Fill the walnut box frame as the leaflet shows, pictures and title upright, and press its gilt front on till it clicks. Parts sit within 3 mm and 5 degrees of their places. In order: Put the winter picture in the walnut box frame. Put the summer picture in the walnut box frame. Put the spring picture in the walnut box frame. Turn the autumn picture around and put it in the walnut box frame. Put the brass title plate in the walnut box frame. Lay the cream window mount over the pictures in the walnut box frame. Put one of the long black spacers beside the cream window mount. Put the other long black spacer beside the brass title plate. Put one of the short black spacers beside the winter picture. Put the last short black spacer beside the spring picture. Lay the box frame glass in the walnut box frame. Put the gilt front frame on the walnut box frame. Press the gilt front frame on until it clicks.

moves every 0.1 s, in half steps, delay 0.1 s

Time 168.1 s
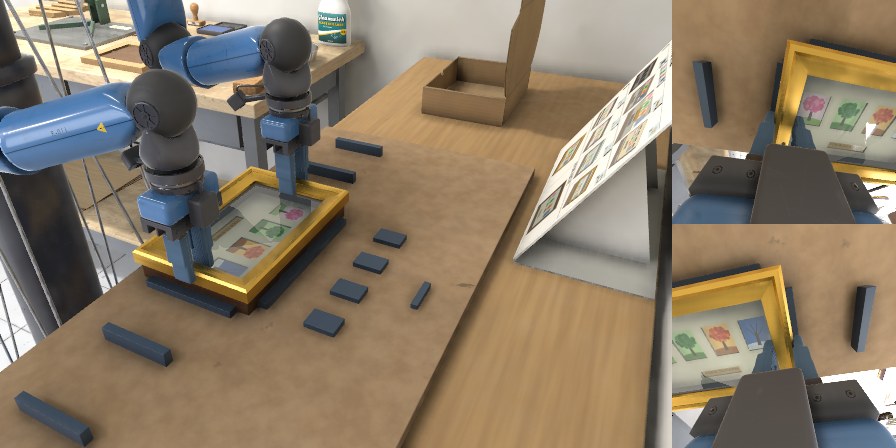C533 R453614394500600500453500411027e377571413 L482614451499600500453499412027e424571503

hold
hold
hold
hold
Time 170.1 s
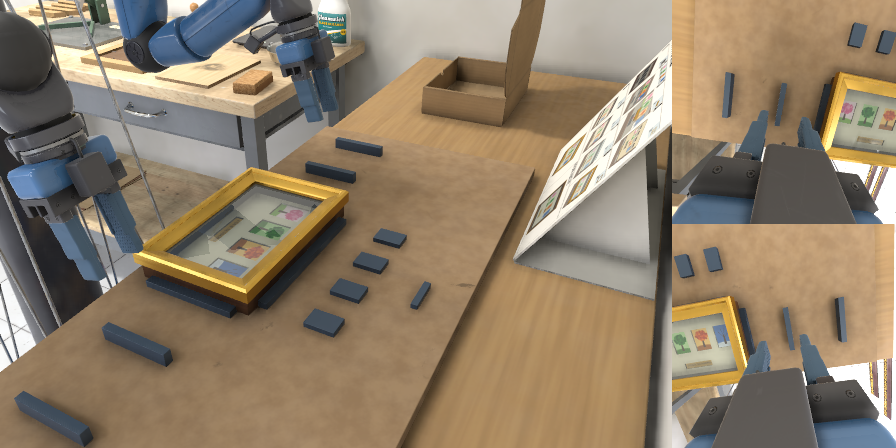C533 R439592370526596486454500411044e364572417 L495593476525596486453499411044e414572512

hold
hold
hold
hold
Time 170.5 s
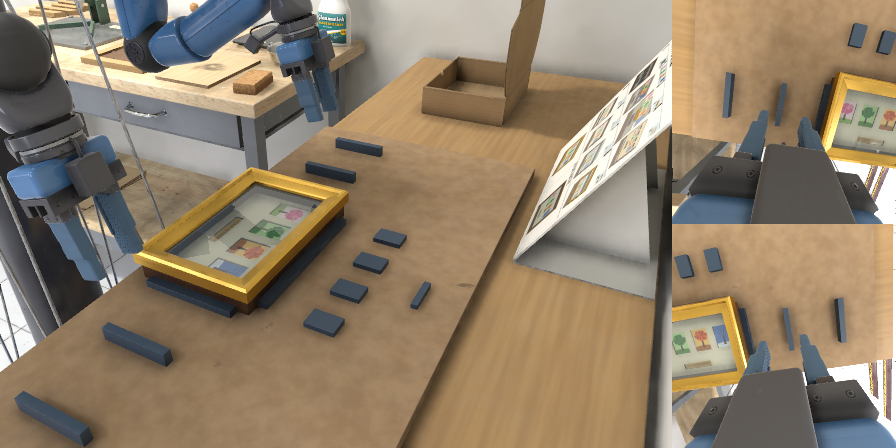C533 R439592370526595486454500411044e363572417 L495593476526596486454500411044e414572512

hold
hold
hold
hold
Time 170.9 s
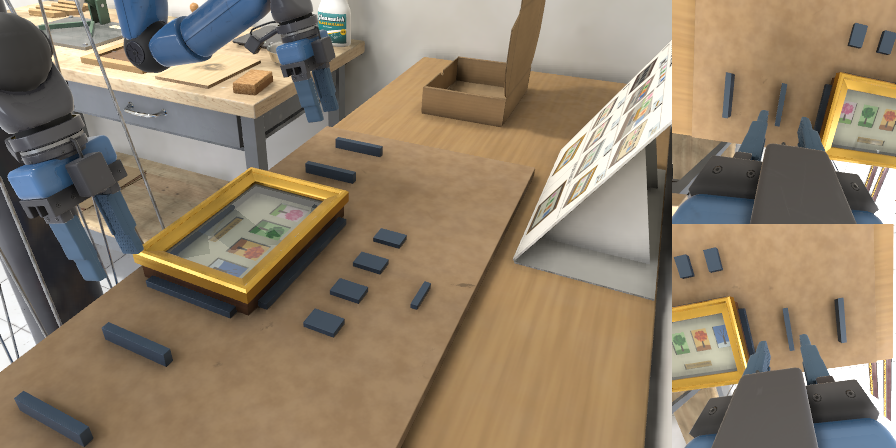C533 R439592370526595486454500411044e364572417 L495593476525596486454500411044e414572512

hold
hold
hold
hold
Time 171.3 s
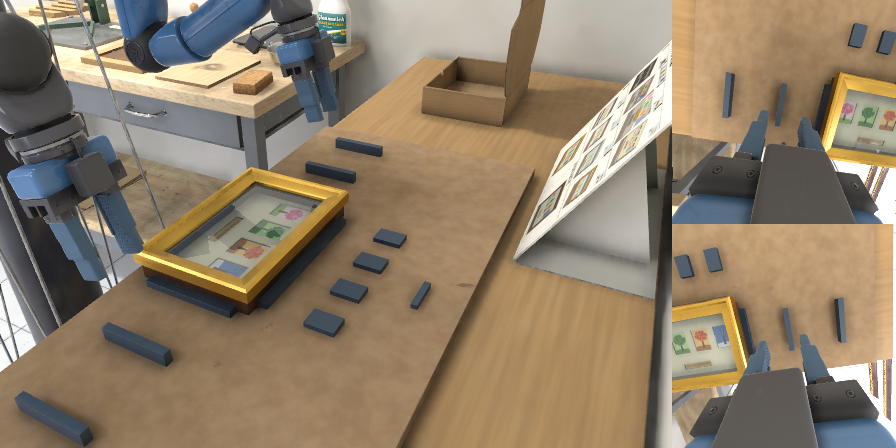C533 R439592370526595486454500411044e364572417 L495593476525596486454500411044e414572512

done
